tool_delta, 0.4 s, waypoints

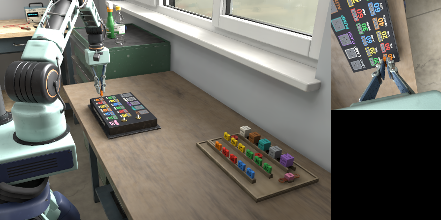R -290 551 1442, 2 100 -1, -91 1 -41, 8. Base. Camera 645, 0 41 91, 100 0 0

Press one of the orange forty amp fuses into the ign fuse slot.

R500500503499500500492
